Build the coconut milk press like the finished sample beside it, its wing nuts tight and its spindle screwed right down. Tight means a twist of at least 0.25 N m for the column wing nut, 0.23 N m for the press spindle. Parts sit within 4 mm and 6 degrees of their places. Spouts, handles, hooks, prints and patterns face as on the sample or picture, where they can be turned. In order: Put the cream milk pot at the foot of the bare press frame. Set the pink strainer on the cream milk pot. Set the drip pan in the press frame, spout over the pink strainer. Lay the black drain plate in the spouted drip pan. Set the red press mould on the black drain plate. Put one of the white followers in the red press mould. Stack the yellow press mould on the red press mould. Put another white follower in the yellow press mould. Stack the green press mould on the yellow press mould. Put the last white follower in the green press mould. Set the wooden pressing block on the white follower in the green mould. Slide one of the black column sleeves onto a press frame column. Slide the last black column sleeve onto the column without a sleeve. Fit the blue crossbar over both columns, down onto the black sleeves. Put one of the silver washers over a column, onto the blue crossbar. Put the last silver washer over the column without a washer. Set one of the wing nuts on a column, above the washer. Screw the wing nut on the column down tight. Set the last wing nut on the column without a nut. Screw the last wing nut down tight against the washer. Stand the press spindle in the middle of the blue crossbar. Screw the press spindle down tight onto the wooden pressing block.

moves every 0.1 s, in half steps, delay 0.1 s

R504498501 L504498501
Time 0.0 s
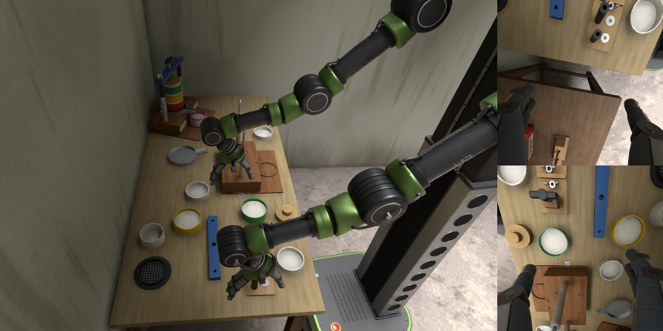C542 R497722474500600500402500481126t500425646i512574647m488574647e560636486 L519723366500600500598500519126t500575645i512426647m488426647e581636378

R500496506500496500500 L503496503500504500500
R496496516500488500500 L499494504500512500500
R486492533500476500500 L494490510500522500500
R478492549500464500500 L490488515500534500500
R473488563500456500500 L485486521500544500500
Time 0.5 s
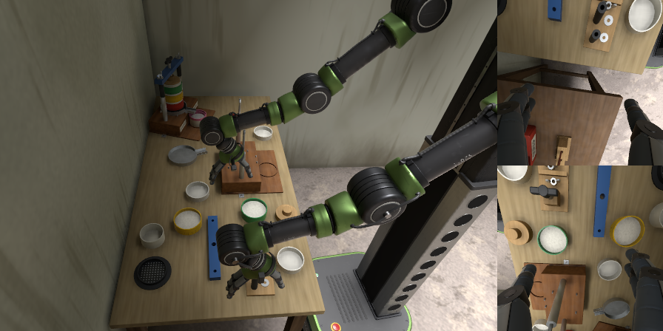C542 R496722476500600500403500475126t500425646i512574647m488574647e559635487 L518722366500600500599500514126t500575645i512426647m488426647e581636379

R471486570500450500500 L483486521500548500500
R469482572501448502500 L483486523500550500500
R469478572501448502500 L485484521500550500500
R469476572501448502500 L485484523500552500500
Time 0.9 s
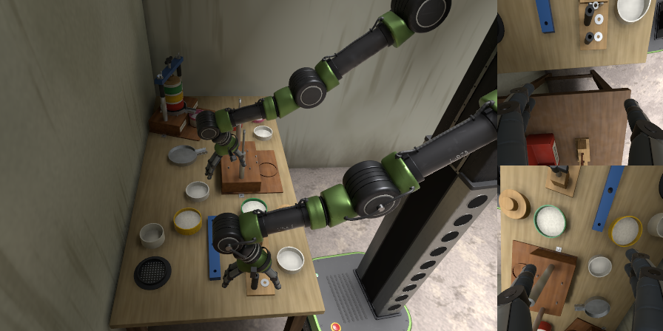C542 R491721486500600499413500451126t500425646i512574647m488574647e555632489 L515721369500600500599500490126t500575645i512426647m488426647e578633382

R469474572500448500500 L485484521501552502500
R467472573501448502500 L485484521501552502500
R467472573501448502500 L485486521500550500500
R467472573501448502500 L485486521500550500500
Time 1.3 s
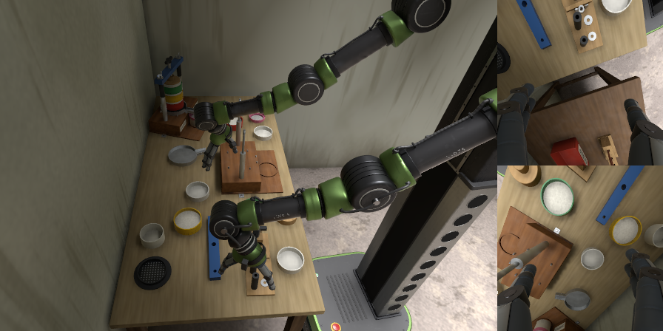C542 R485717498500600499430499429126t500425646i512574647m488574647e554631493 L512718373500600500592500462126t500575645i512426647m488426647e578633385

R466474575500448500500 L483484521498550501500
R464476576502446499500 L485484521498552501500
R464476576502448501500 L483484521500552500500
R466478573502448501500 L485486521500552500500
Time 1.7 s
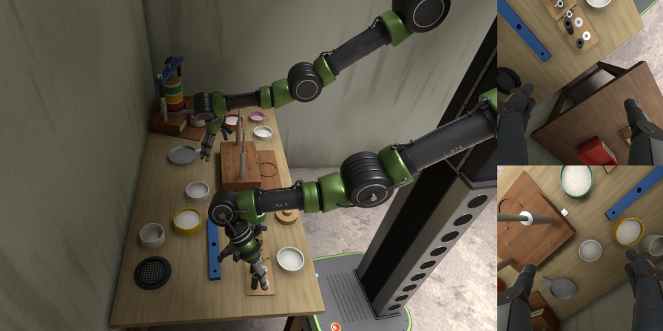C542 R479713510500600498453499411126t500425646i512574647m488574647e554631497 L509716376500600500578500438126t500575645i512426647m488426647e578634389

R466480573502448501500 L483484521501550502500
R469482564502454501500 L485486521501550502500
R477486554502462499500 L482486519501550502500
R484490535502474501500 L484486519500552500500
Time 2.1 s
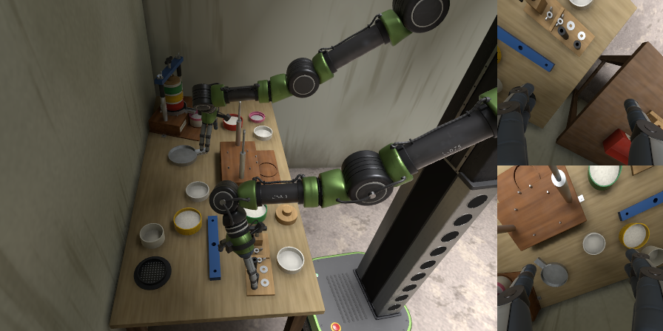C542 R473711521500600499480499402126t500425646i512574647m488574647e553630502 L505714380500600500557500418126t500575645i512426647m488426647e579635392

L484486519500552500500
R500496506 L482486519500552500500
R504496501500498500500 L483486521501550502500
L482486519499550502500
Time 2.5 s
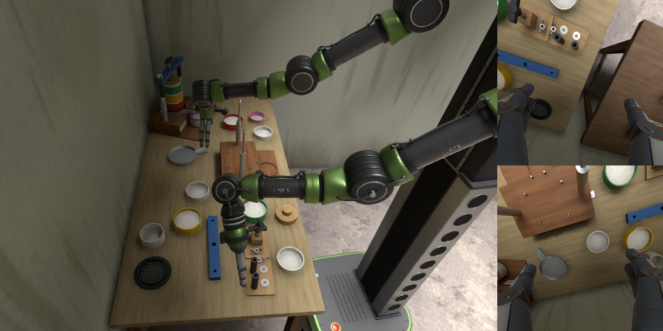C542 R470710526500600500492500400126t500425646i512574647m488574647e552629503 L502712383501600501532500405126t500575645i512426647m488426647e581637394

L484486519501550502500
L486486516500546500500
L489488513500536500500
R503496497 L494492510500524500500
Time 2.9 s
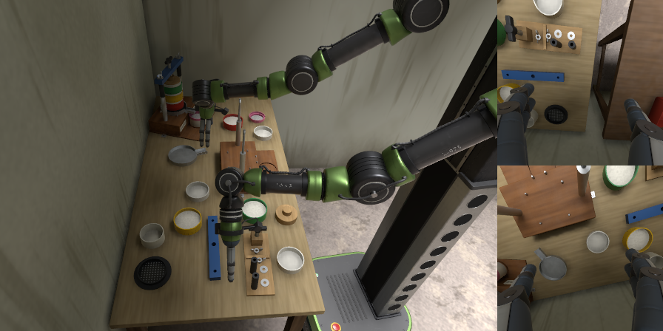C542 R470710526500600500492500400126t500425646i512574647m488574647e552629504 L499710386500600500505500400126t500575645i512426647m488426647e584639396

hold
hold
hold
hold
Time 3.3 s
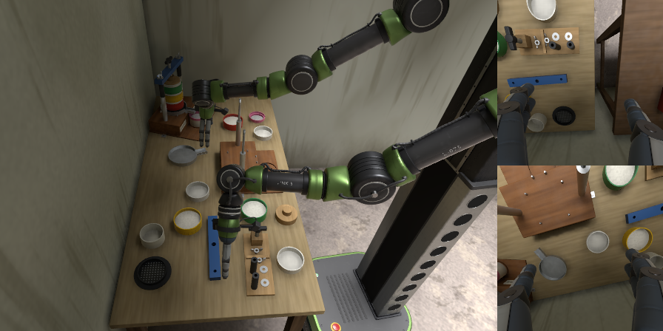C542 R470710526500600500492500400126t500425646i512574647m488574647e552629504 L498710388501600500494500400126t500575645i512426647m488426647e584640397

hold
hold
R508496498 L503498497
R510494497 L505496497
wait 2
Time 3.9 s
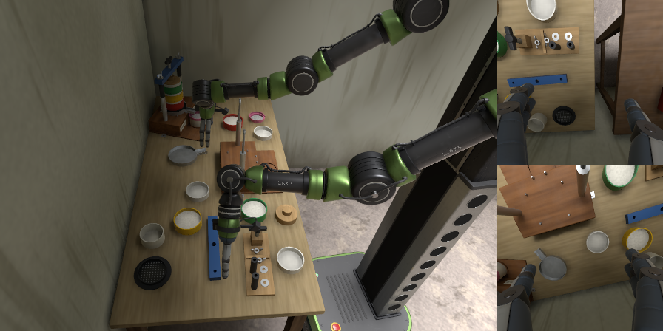C542 R471710526500600500492500400126t500425646i512574647m488574647e553629503 L498710387500600500494500400126t500575645i512426647m488426647e585640397

hold
hold
hold
B505497499
B513491497
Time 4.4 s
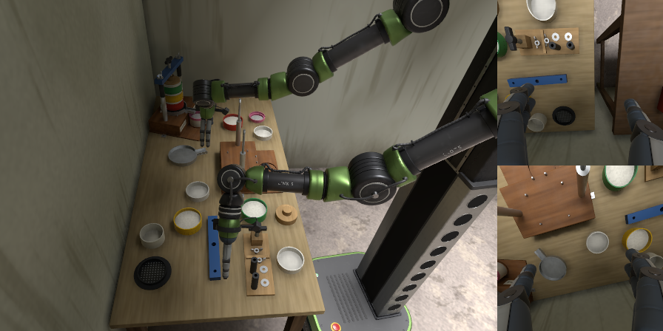C542 R471710526500600500492500400126t500425646i512574647m488574647e553630503 L498709387500600500494500400126t500575645i512426647m488426647e585640397

B522484495
B529479493
B536474492
B541470490
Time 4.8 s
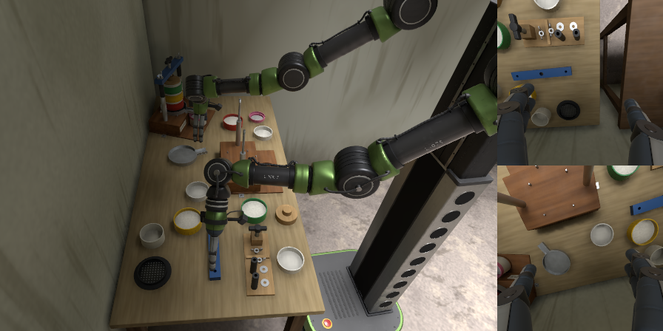C542 R462709533500600500490500400126t500425646i512574647m488574647e544629509 L486709394500600501493501400126t500575645i512426647m488426647e574640402

B545468489
R506496500 B547466489
B548466489
B547466489
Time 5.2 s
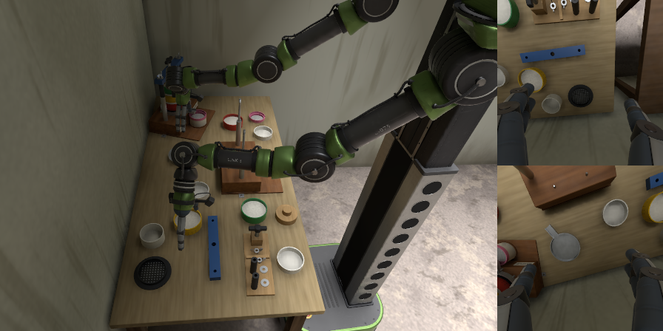C542 R442710550500600500487500401126t500425646i512574647m488574647e526630522 L463710410500600500489500401126t500575645i512426647m488426647e553640414

B545468489
B542470490
B537474491
B530479493
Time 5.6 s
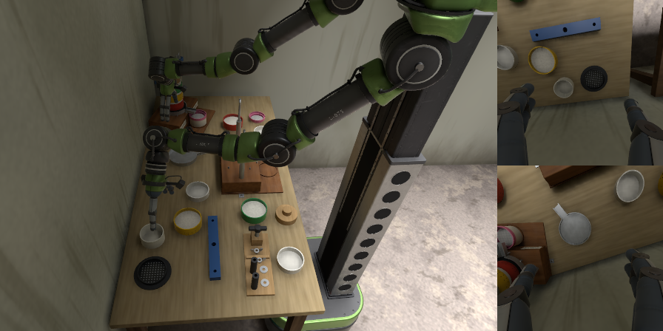C542 R424710566501600500484500401126t500425646i512574647m488574647e507630536 L440710426501600500486500401126t500575645i512426647m488426647e530640427

B522484495
R509492495501500502500 B514490496
hold
hold
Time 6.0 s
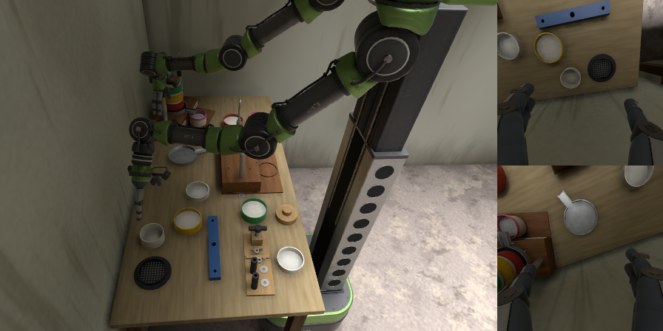C542 R416710574500600500482500402126t500425646i512574647m488574647e497631543 L430710434501600500485500401126t500575645i512426647m488426647e519641434

hold
hold
hold
hold
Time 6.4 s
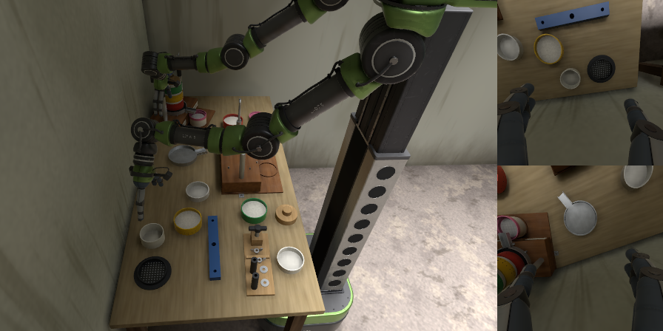C542 R417709573500600500483500402126t500425646i512574647m488574647e497630544 L432709433500600500485500401126t500575645i512426647m488426647e519640434

hold
L504498499
R508494497
hold
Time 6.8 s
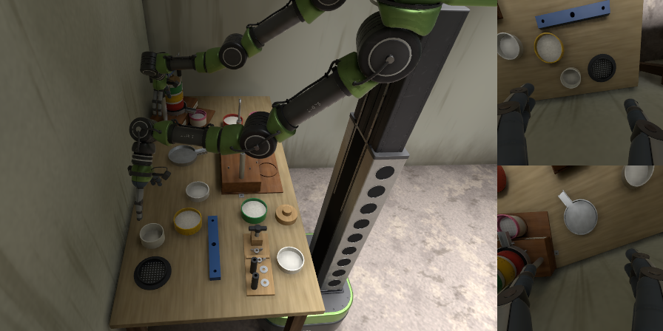C542 R416710574500600500482500402126t500425646i512574647m488574647e497630544 L431710434501600500485500401126t500575645i512426647m488426647e518640434

hold
hold
hold
hold
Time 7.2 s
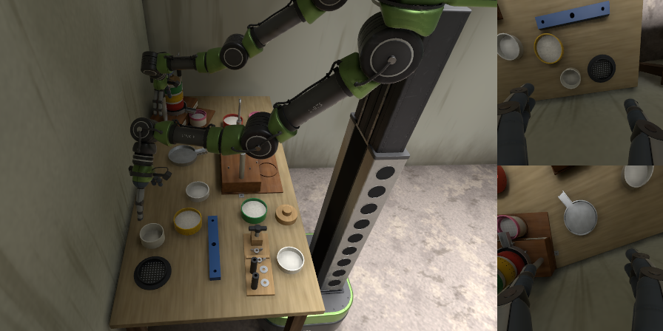C542 R417709574500600500482500402126t500425646i512574647m488574647e497630544 L431709433500600500485500401126t500575645i512426647m488426647e518640434

R504504499e494500500 L504504499e494502500
R506514498e494510500 L504516499e494512500
R506530498e494526500 L506532498e494528500
R506544498e492536501 L504546499e494540500
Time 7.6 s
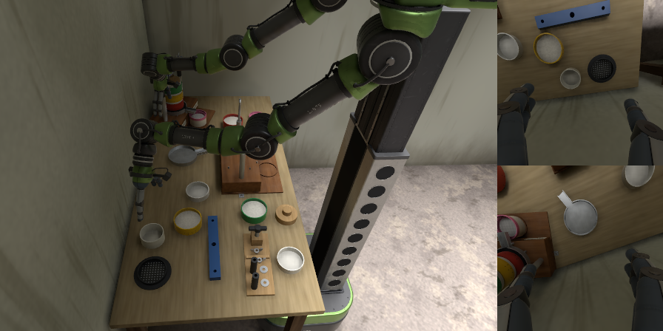C542 R417711574500600500482500402126t500425646i512574647m488574647e497631544 L431711433500600500485500401126t500575645i512426647m488426647e518641434

R504558499e487538500 L501560497e492546501
R502564499e487540500 L501566497e492548501
R502560499e489544500 L501562497e492550501
R503556497e492548501 L504558499e494552500
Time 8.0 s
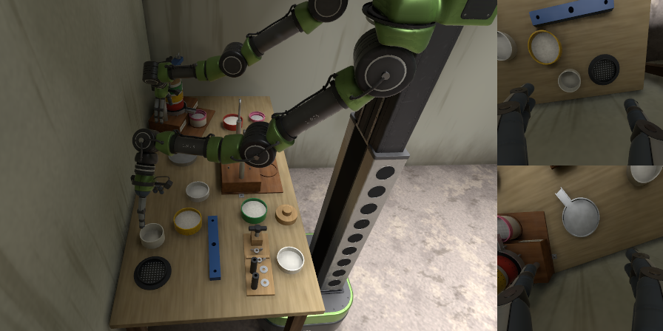C542 R417721574500600500482500402126t500425646i512574647m488574647e496638544 L431721433500600500485500401126t500575645i512426647m488426647e518649434

R506552498e494550500 L504554499e494552500
R506554498e494548500 L504554499e494550500
R504554499e492546501 L504554499e494550500
R504550499e494548500 L504552499e494552500
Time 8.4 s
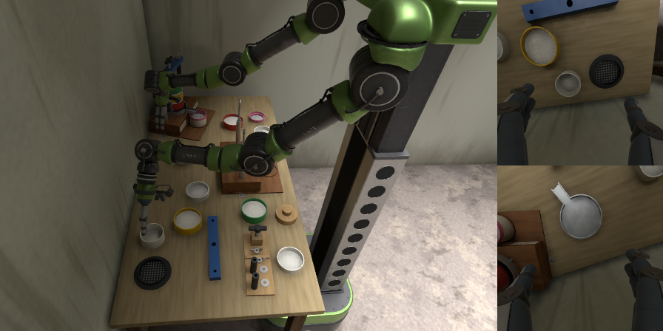C542 R417730574500600500482500402126t500425646i512574647m488574647e496647544 L431730433500600500485500401126t500575645i512426647m488426647e518658434

R504550499e494550500 L502552499e494552500
R504552499e494550500 L502554499e494552500
R504554499e494550500 L504556499e494552500
R504554499e494548500 L504556499e494552500
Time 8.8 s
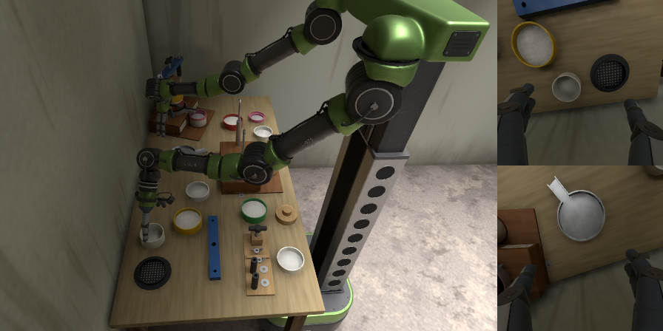C542 R417739574500600500482500402126t500425646i512574647m488574647e496656544 L431739433500600500485500401126t500575645i512426647m488426647e518667434

R503552497e494550500 L503554497e494552500
R503550497e496552500 L501552497e494552500
R503544497e499558498 L501544497e496554500
R504532499e500548500 L502532499e496544500
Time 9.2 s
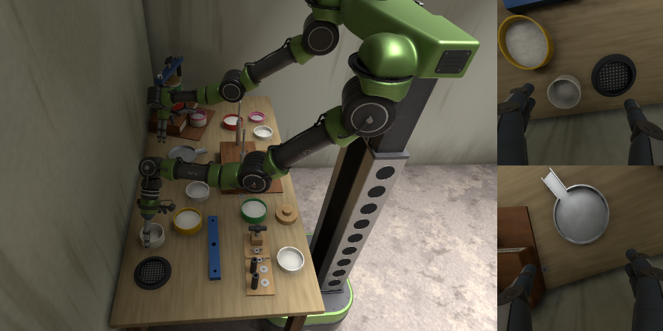C542 R417748574500600500482500402126t500425646i512574647m488574647e496665544 L431748433500600500485500401126t500575645i512426647m488426647e518676434

L504518499
R504504499
hold
hold
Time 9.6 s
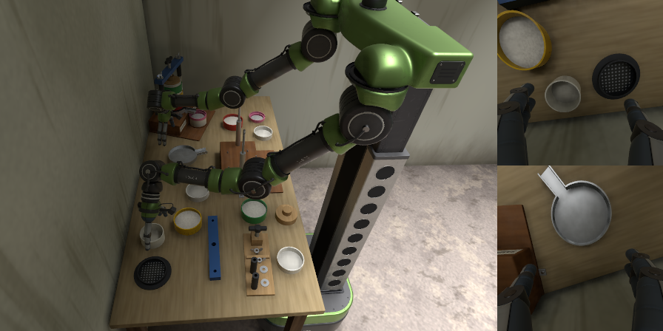C542 R417751574500600500483500402126t500425646i512574647m488574647e497672544 L431751433500600500485500401126t500575645i512426647m488426647e518682434

hold
R504498499
hold
L500500500500504500500t500491500i500509500m500509500
L499502503501508502500t500490501i500505501m500505501
L495506508503518503500t500485504i500511503m500511503
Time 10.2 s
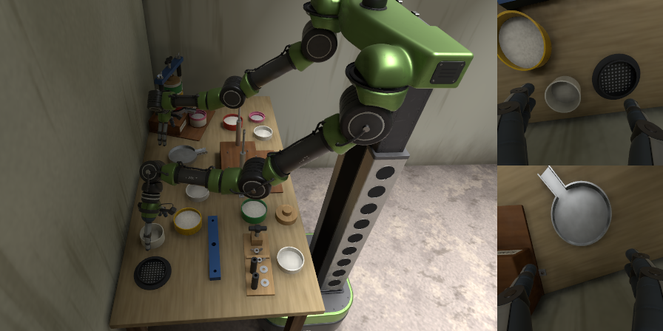C542 R417751574500600500482500402126t500425646i512574647m488574647e497672544 L431751433500600500485500401126t500573646i512428647m488428647e518682434

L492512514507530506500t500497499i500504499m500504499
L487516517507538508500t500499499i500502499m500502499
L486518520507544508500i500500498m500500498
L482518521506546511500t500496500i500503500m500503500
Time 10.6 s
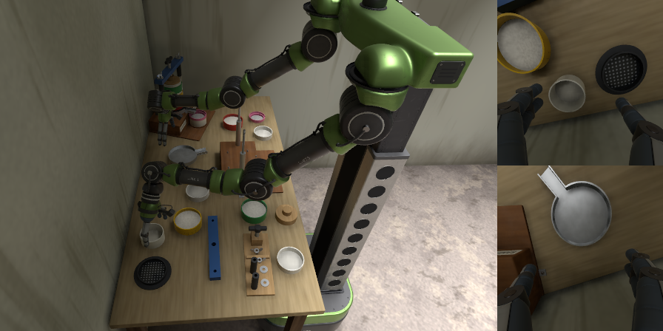C542 R417751574500600500482500402126t500425646i512574647m488574647e497672544 L430753435498600503471502404109t500563647i512437647m488437647e520684434

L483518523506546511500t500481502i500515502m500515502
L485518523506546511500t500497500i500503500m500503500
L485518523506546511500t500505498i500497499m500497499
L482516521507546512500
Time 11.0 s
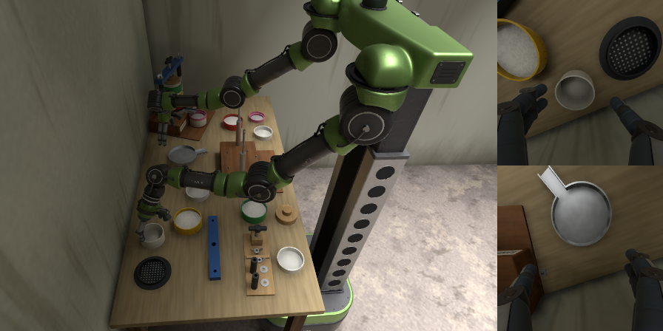C542 R417751574500600500482500402126t500425646i512574647m488574647e497672544 L426756439495600507448503415091t500553648i512445648m488445648e523686434

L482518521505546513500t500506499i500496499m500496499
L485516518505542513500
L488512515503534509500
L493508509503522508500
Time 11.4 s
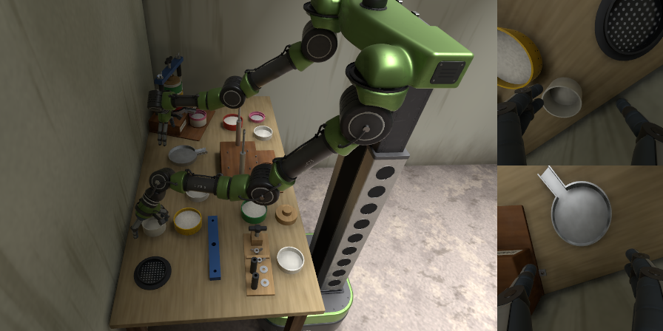C542 R417751574500600500482500402126t500425646i512574647m488574647e497672544 L423759443491599511428502431108t500563645i512438647m488438647e525688433

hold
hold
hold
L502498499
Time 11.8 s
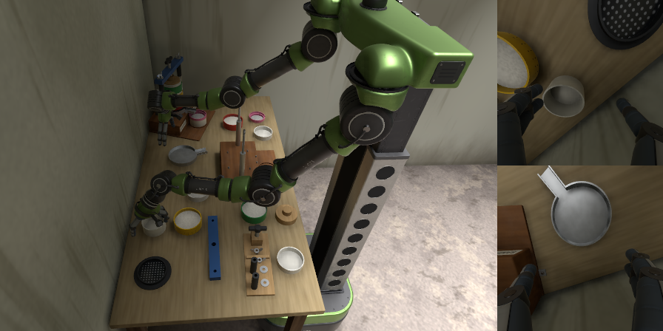C542 R417751574500600500482500402126t500425646i512574647m488574647e497672544 L422760444489599513422500438108t500563646i512438647m488438647e526688433

hold
L503498501
L503494509500498500500
L506490523502494499500
L508488546500486500500
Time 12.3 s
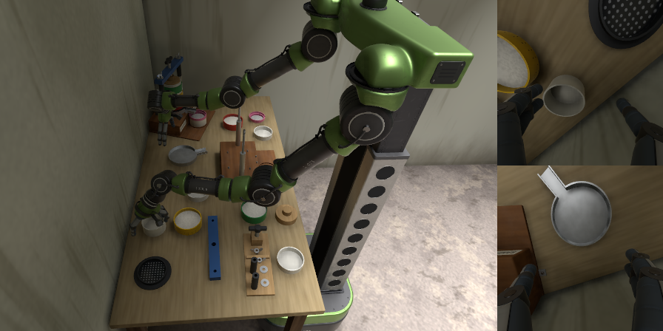C542 R417751574500600500482500402126t500425646i512574647m488574647e497672544 L422760445489598514422500437108t500563646i512438647m488438647e526688433

L510488562500480500500
L508490563500482500500
L508492550500486500500
L505494530500490500500
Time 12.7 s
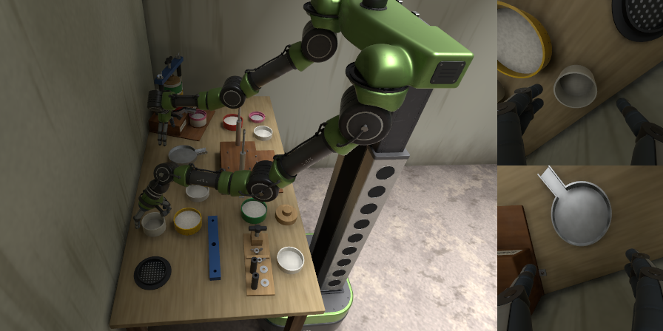C542 R417751574500600500482500402126t500425646i512574647m488574647e497672544 L423758454488598513428500431108t500563646i512438647m488438647e525687437

hold
hold
hold
hold
L504518500
